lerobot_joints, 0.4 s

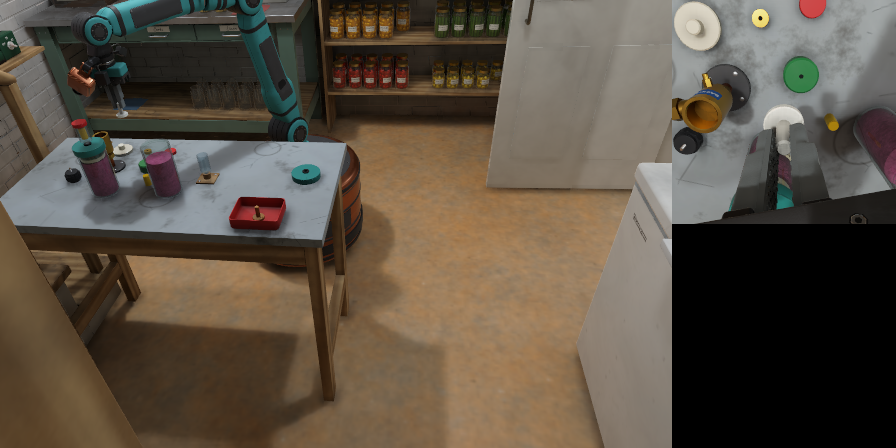R joints 36 8 83 1 89 -35, 617 -394 1032, 0 1 -100, 1 100 1, 11. Base. Camera 2002 437 1674, -78 -10 -62, -9 99 -6
{"j1.pos": 35.5, "j2.pos": 8.3, "j3.pos": 82.5, "j4.pos": 0.7, "j5.pos": 89.3, "j6.pos": -34.8, "grip.pos": 10, "forward.pos": 0.0, "left.pos": 0.0, "turn_left.pos": 0.0}

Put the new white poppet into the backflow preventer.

{"j1.pos": 41.6, "j2.pos": 13.9, "j3.pos": 80.5, "j4.pos": 0.0, "j5.pos": 85.5, "j6.pos": -34.3, "grip.pos": 8, "forward.pos": 0.0, "left.pos": 0.1, "turn_left.pos": 0.0}
